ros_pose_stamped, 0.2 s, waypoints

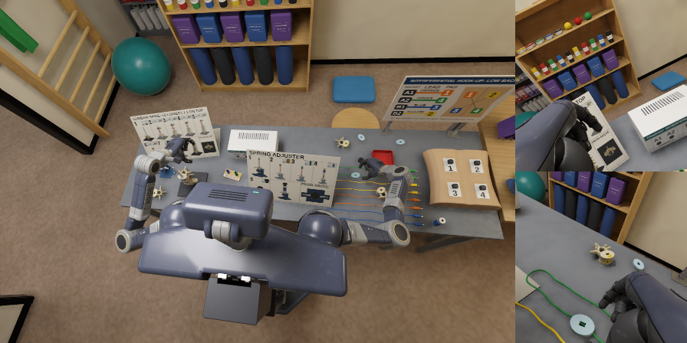R 488 -452 58, -7 36 -93, 98 21 0, 30, tips 15 16 125, 15 78 125, 6 43 74, -10 40 66, -22 39 59. L 423 329 345, 17 -25 -95, -98 0 -17, 45, tips 15 -5 124, 15 -87 126, 6 -43 74, -10 -41 66, -21 -39 60. Base. Camera -59 -151 1305, 38 17 -91, 11 -99 -14
right_pose: {position: {x: 0.4877, y: -0.4521, z: 0.0578}, orientation: {x: -0.618, y: -0.763, z: -0.120, w: 0.147}}
right_gripper: {position: 0.0300}
right_thumb: {thumb_x: 0.0154, thumb_y: 0.0155, thumb_z: 0.1247}
right_index: {index_x: 0.0149, index_y: 0.0776, index_z: 0.1254}
right_middle: {middle_x: 0.0059, middle_y: 0.0434, middle_z: 0.0742}
right_ring: {ring_x: -0.0099, ring_y: 0.0405, ring_z: 0.0655}
right_little: {little_x: -0.0216, little_y: 0.0392, little_z: 0.0595}
left_pose: {position: {x: 0.4226, y: 0.3295, z: 0.3453}, orientation: {x: 0.690, y: -0.707, z: 0.152, w: 0.029}}
left_gripper: {position: 0.0450}
left_thumb: {thumb_x: 0.0150, thumb_y: -0.0054, thumb_z: 0.1244}
left_index: {index_x: 0.0153, index_y: -0.0874, index_z: 0.1255}
left_middle: {middle_x: 0.0062, middle_y: -0.0435, middle_z: 0.0738}
left_ring: {ring_x: -0.0098, ring_y: -0.0406, ring_z: 0.0660}
left_little: {little_x: -0.0212, little_y: -0.0388, little_z: 0.0597}
base: {forward: 0.0000, left: 0.0000, turn_left: 0.000}

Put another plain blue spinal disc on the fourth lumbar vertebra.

right_pose: {position: {x: 0.4877, y: -0.4494, z: 0.0551}, orientation: {x: -0.618, y: -0.763, z: -0.120, w: 0.146}}
right_gripper: {position: 0.0297}
right_thumb: {thumb_x: 0.0151, thumb_y: 0.0150, thumb_z: 0.1247}
right_index: {index_x: 0.0146, index_y: 0.0775, index_z: 0.1254}
right_middle: {middle_x: 0.0059, middle_y: 0.0440, middle_z: 0.0739}
right_ring: {ring_x: -0.0102, ring_y: 0.0404, ring_z: 0.0652}
right_little: {little_x: -0.0214, little_y: 0.0392, little_z: 0.0595}
left_pose: {position: {x: 0.4225, y: 0.3295, z: 0.3453}, orientation: {x: 0.690, y: -0.707, z: 0.152, w: 0.029}}
left_gripper: {position: 0.0446}
left_thumb: {thumb_x: 0.0149, thumb_y: -0.0055, thumb_z: 0.1244}
left_middle: {middle_x: 0.0062, middle_y: -0.0435, middle_z: 0.0739}
left_ring: {ring_x: -0.0098, ring_y: -0.0406, ring_z: 0.0654}
left_little: {little_x: -0.0209, little_y: -0.0387, little_z: 0.0597}
base: {forward: 0.0000, left: -0.0001, turn_left: 0.000}
